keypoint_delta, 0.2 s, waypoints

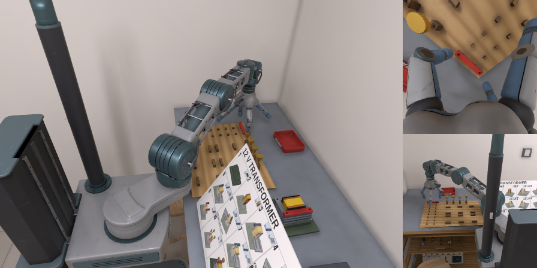R 215 695 1041, 0 100 0, -15 0 99, 101, tips 0 -60 157, 124 0 138, 0 60 157, -124 0 138. Base. Camera 764, 1 60 80, 100 -2 0

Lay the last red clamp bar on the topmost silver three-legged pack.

R499522499502500500500500500t500500500i500500500m500500500r500500500 B500500500
